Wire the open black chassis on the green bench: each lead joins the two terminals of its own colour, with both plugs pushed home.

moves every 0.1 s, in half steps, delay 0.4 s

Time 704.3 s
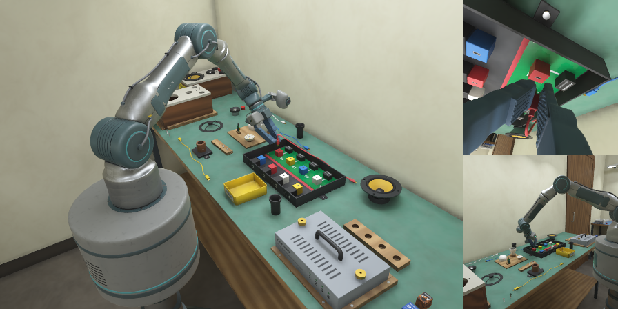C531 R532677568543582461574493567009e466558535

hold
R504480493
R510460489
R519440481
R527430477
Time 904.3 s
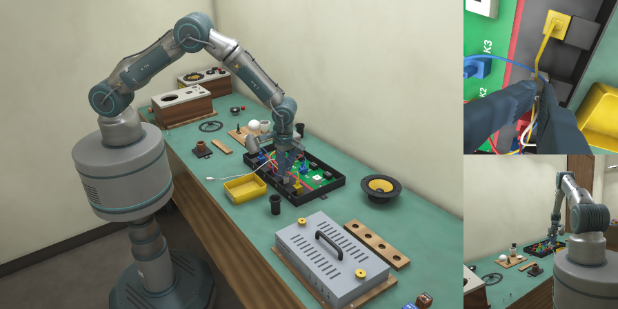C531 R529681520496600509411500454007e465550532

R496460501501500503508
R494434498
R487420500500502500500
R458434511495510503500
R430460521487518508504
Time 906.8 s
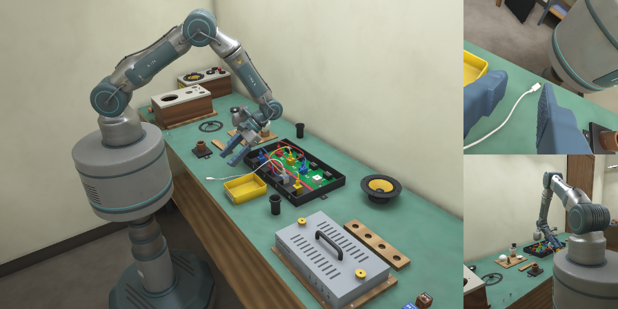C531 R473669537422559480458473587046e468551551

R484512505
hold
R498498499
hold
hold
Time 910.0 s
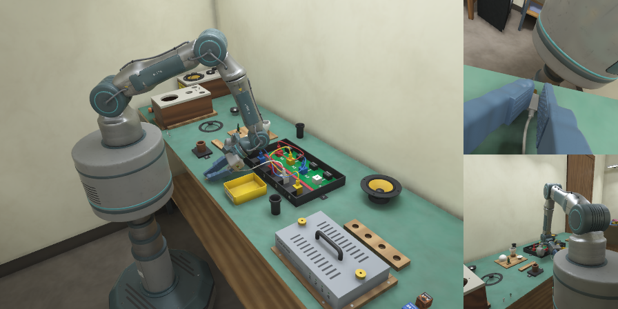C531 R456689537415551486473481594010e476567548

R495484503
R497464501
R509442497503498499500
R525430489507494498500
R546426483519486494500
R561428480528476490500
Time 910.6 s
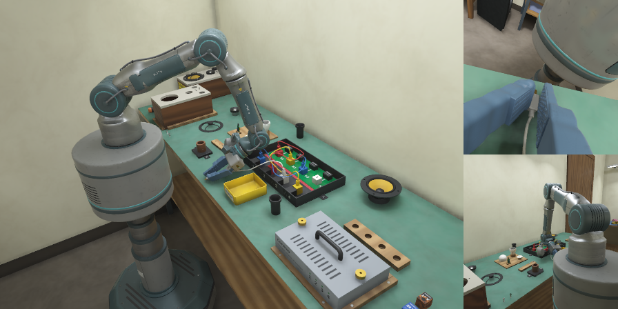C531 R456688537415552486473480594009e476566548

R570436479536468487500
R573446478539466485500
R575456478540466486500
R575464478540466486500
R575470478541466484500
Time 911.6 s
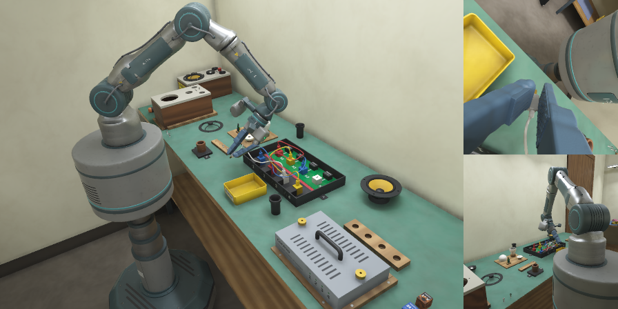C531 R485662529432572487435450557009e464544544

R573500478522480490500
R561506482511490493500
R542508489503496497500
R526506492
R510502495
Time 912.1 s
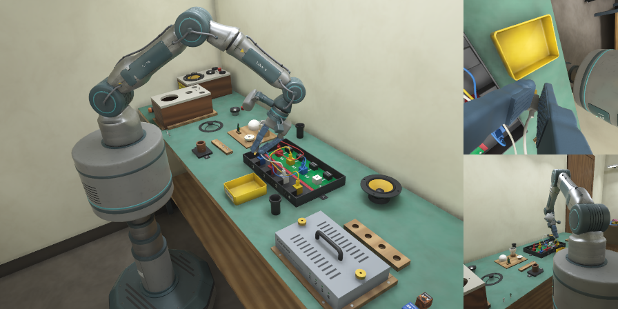C531 R507658523444583497418445518009e466549538

hold
hold
hold
hold
R497498501
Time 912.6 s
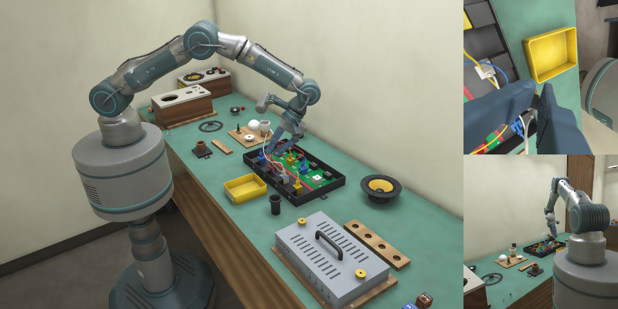C531 R518660520446584498416447511009e471557537

R497498503
R496498505 B499499500
R496498507 B498497500
R495496509 B497496500
R494496511 B497495500
R494496513 B496494500
R493498515 B496493500
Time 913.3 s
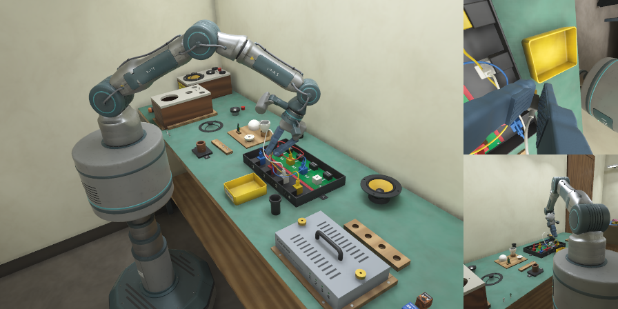C531 R518660521446584498416447511009e471557537

R492498516 B495493500
R491496520 B495492500
R492496523 B494491500
R492498523 B493490500
R490498524502500501500 B493490500
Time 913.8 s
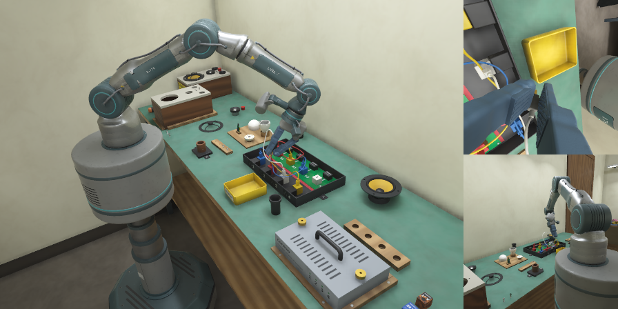C531 R518660520446584498416447511009e471556535

R489496526 B493489500
R491496528 B492488500
R490498530 B492488501
R488498530 B491488501
R489496532 B491487500
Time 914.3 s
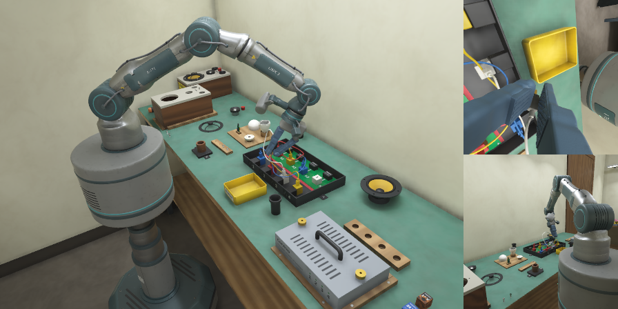C531 R517660521446584498416447511009e472554532

R487496532 B491486500
R487498532 B491486500
R489498534 B490486500
R488496536 B490485500
R489496534 B490485500
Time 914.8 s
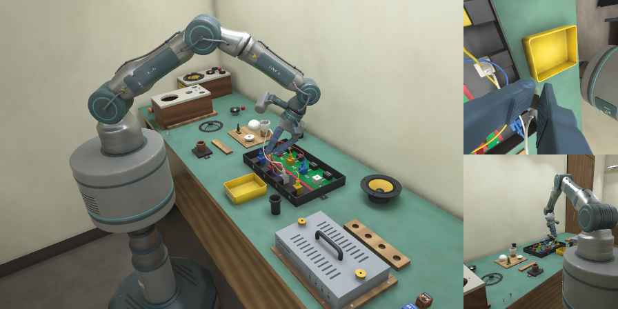C531 R517660521446584498416447510009e473552529

R489498534 B490485500
R486498535 B490485500
R486496535 B490485501
R488496536 B490485501
R488498536 B490485500
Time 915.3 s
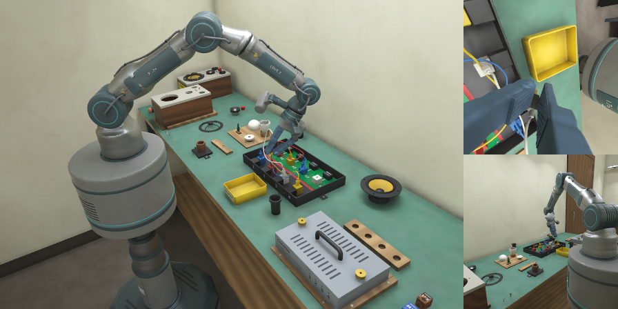C531 R517660521447584498416447510009e474549525

R489498534 B490485500
R489498534 B490485500
R489496534 B490486500
R487496532 B491486500
R487496532 B491487500
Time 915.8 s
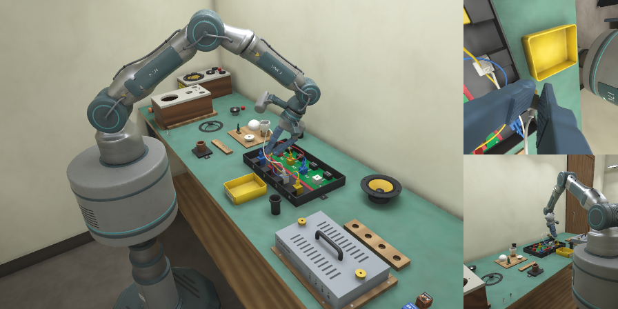C531 R517660522446584498416447510009e475548521

R489498532 B491487501
R490498530 B491487501
R489498528 B492488500
R489498526 B493489500
R490496524 B493489500
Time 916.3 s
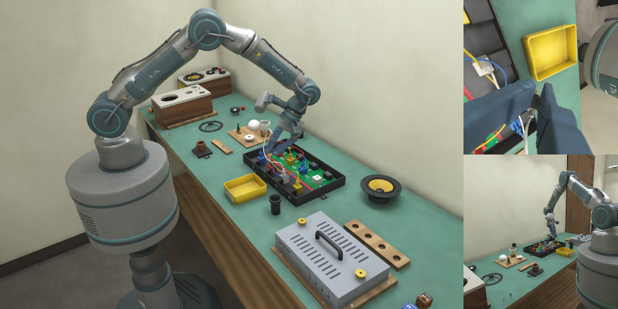C531 R517660522446584498416447510009e476546517

R492496525 B493489500
R493496521 B493490500
R491496520 B494492500
R492496518 B495493500
R492498516 B496493500
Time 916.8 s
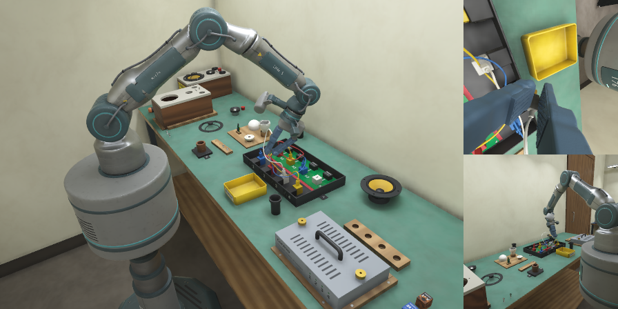C531 R517660522446584498416447510009e477545514

R493498515 B496494500
R494498511 B496495500
R495496509 B497496500
R496496507 B498496500
R496498505 B498497500
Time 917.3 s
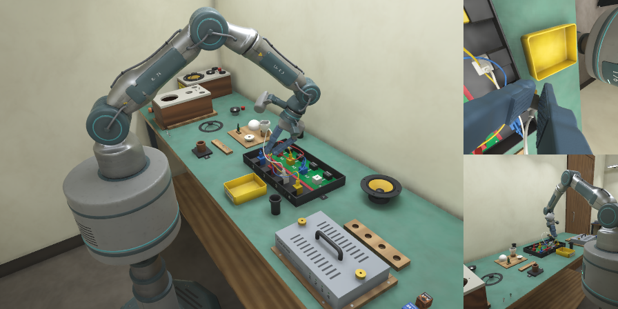C531 R517660522446584498416447510009e478545512

R495498503
hold
hold
R497498501
hold
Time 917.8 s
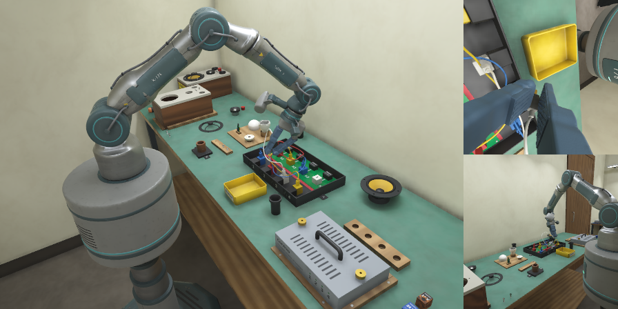C531 R517660522446584498416447510009e478545510

hold
R501496498
R515496494
R531496489503498499500
R549498485512490496500
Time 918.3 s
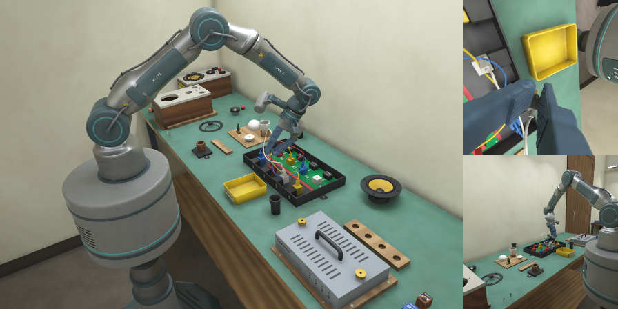C531 R517660522446584498416447510009e478545510

R559500482522482490500
R563504481532474487500
R563508481537470485500
R563512483541468484500
R560514484542468482500
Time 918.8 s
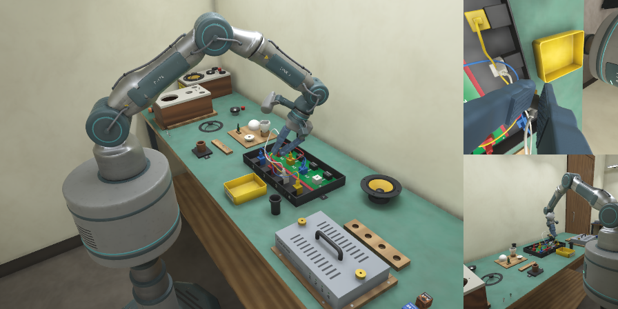C531 R525660520448585500415448503009e481548509

R558518485542466482500
R556520485542466482500
R556526485541468484500
R554532484536472487500
R549538487527478490500
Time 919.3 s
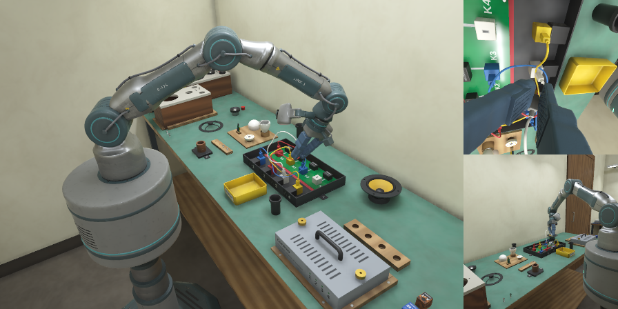C531 R542663515456588518414464464009e487557501

R542542489518486491500
R528536492510494495500
R515524494
R506510496
hold
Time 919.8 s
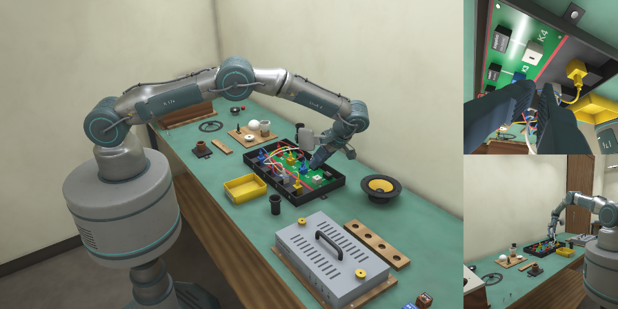C531 R556672512459584534424489436009e494577493

hold
hold
hold
R496506501
R496516501501500498500
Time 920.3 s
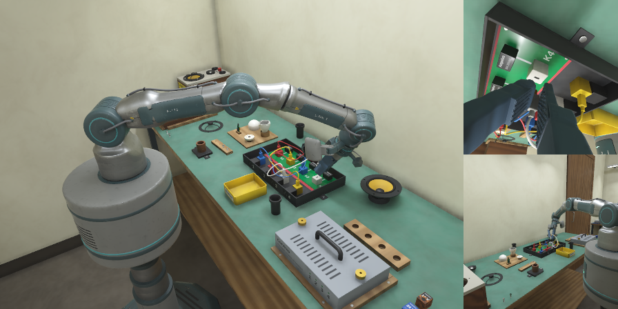C531 R560677511460584536425492435009e496589491

R496520501
R496516501501500496500
R496512501
R496508501
R496506501
R496506499
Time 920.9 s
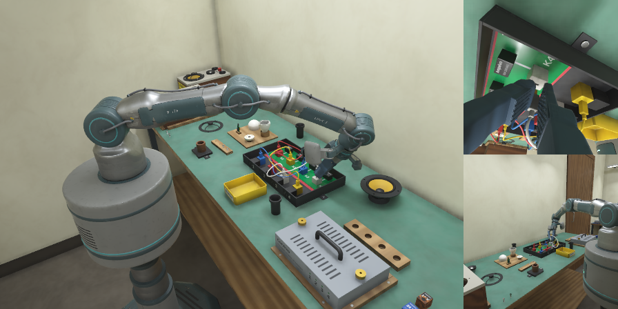C531 R560680511460584536425493434009e497590491

hold
R496502501498500499500
hold
hold
R494510500
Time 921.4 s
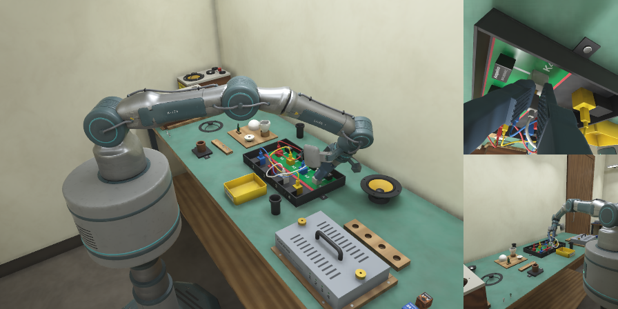C531 R560683511461584537425494434009e497591491

R493516502
hold
hold
hold
R492516504497512501500
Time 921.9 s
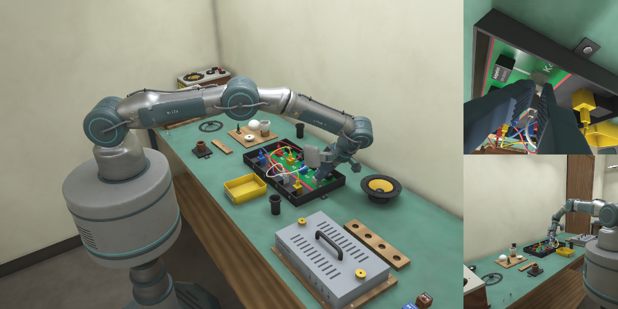C531 R560683511461585537425494434009e497591491

R492518504497520501500
R492518504498518499500
R492518504498506499500
R492518504497492501500
R494518504497478501500
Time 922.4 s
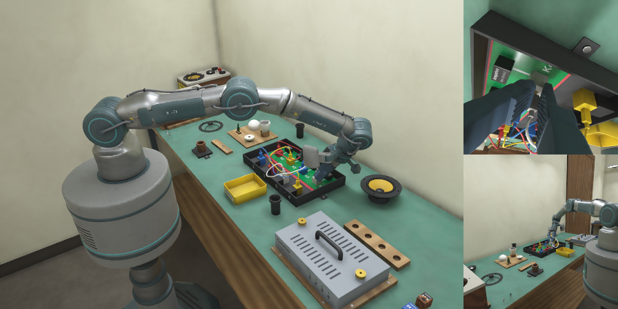C531 R560683511463584539422494438009e497591491

R494516504498472499500
R494516504498472499500
hold
hold
R491514503499510497500
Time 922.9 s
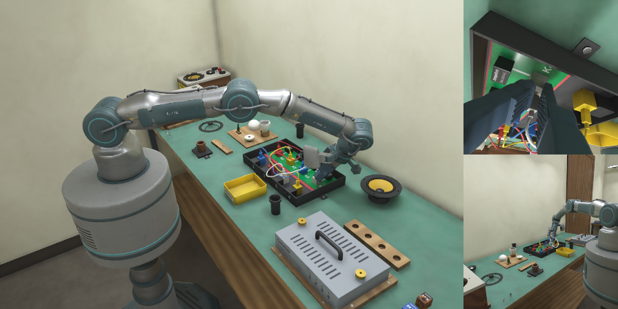C531 R560683511460584537425494434009e497592491

R491514503498520499500
R491514503498516499500
R492514504497506501500
hold
hold
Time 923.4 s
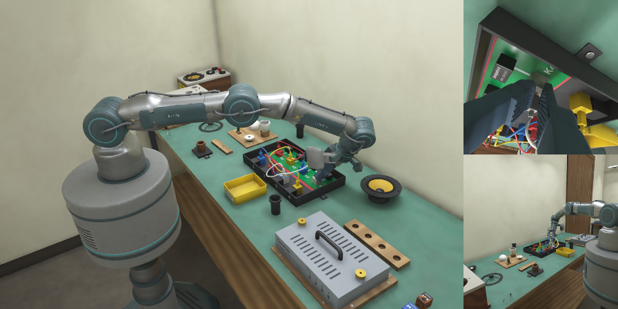C531 R560683511459584535428495430009e497597492

R495506503
R496498501496500499510
R496496501
hold
hold
R497496501499502497500
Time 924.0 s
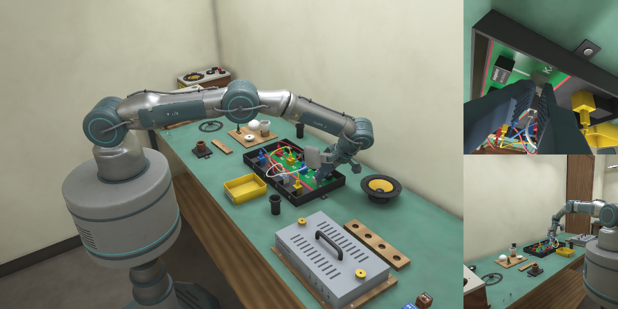C531 R560683511461584537425494434009e497593491

R496494501492506491500
R491490501484510484500
R489486503477514480500
R491486503474516477500
R492488504474518477500
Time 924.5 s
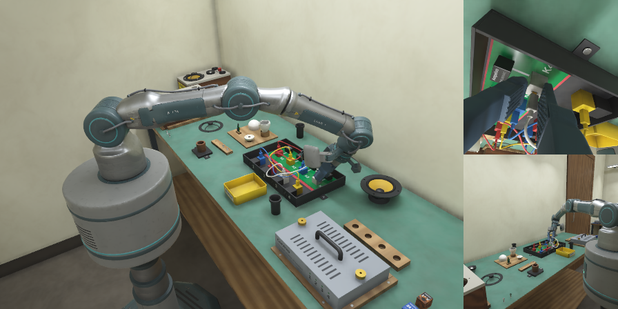C531 R560683511461585535425493434019e497591492

R494490506474518477500
R494494506476516477500
R496494507479514480497
R498496506487508489500
R503496503
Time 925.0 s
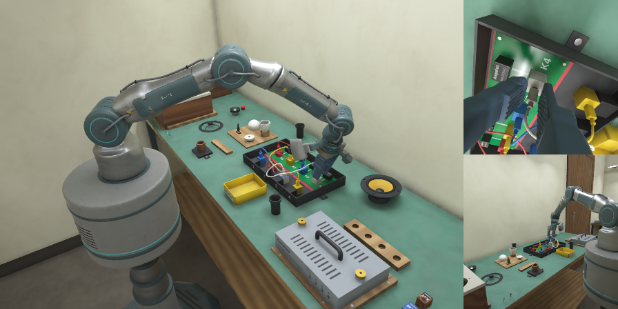C531 R558682511481596522416496445019e491566496

hold
hold
hold
R497498501500500500484
hold
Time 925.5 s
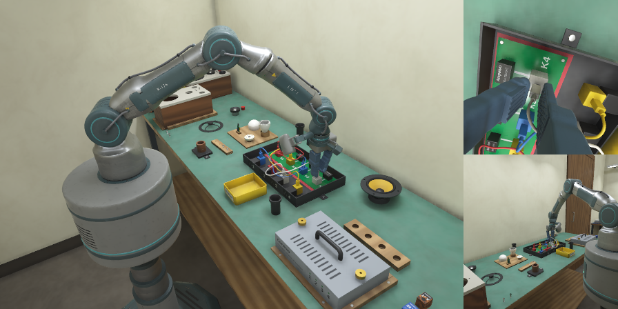C531 R558681513495599509411500454016e487557502

hold
hold
R499496502501500498500
hold
R499500502
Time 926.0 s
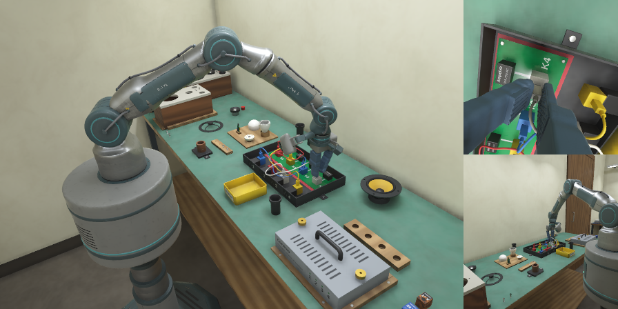C531 R558681513495599509411499454011e487557502

R499508502
R499516502499500497500
R499520502493500496500
R499526504489500494500
R499528504487500494500
R499530504497500497500
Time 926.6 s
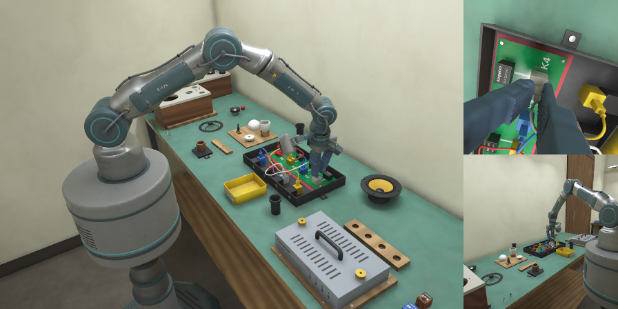C531 R558681513495599509411500454010e487557502

R499532502511500506500
R500534500522500511500
R501534498523500512500
R500534500516500508500
R499538502504500501500
